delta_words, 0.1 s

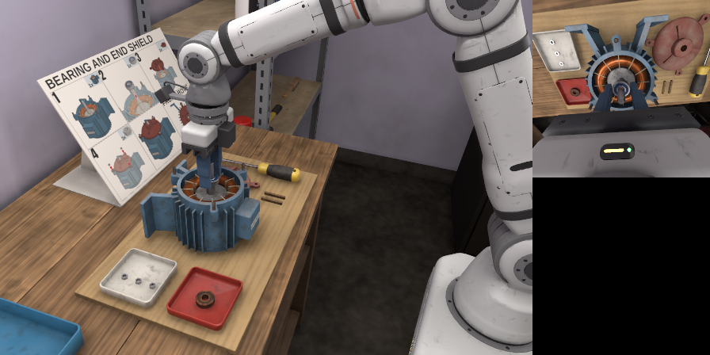R -80 452 642, 1 100 0, 34 0 94, 32. Camera 602, 3 57 82, 100 -5 0

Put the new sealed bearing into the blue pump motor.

R down 2 tipaway 0 open 13
